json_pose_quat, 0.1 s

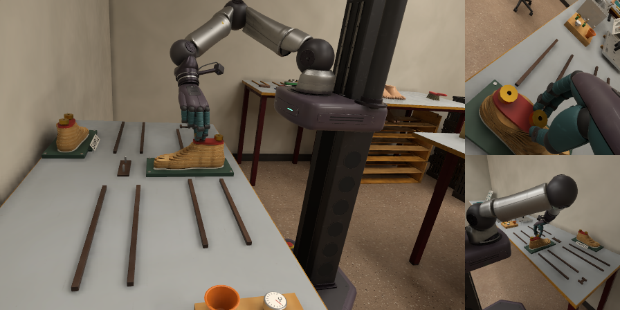R 427 99 106, -3 1 -100, -17 99 2, 18, tips 15 30 125, 23 63 126, 6 62 126, -10 43 56, -22 42 51. Base. Camera 560 948 378, -25 -90 -35, -97 23 10
{"arm": {"position": [0.427, 0.099, 0.106], "rotation": [0.016, 0.085, -0.996, -0.007], "gripper": 0.018, "thumb": [0.015, 0.030, 0.125], "index": [0.023, 0.063, 0.126], "middle": [0.006, 0.062, 0.126], "ring": [-0.010, 0.043, 0.056], "little": [-0.022, 0.042, 0.051]}, "base": [0.000, 0.000, 0.000]}

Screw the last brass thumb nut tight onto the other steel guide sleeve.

{"arm": {"position": [0.427, 0.098, 0.107], "rotation": [-0.001, 0.177, -0.984, -0.002], "gripper": 0.005, "thumb": [0.015, 0.029, 0.125], "index": [0.023, 0.064, 0.126]}}
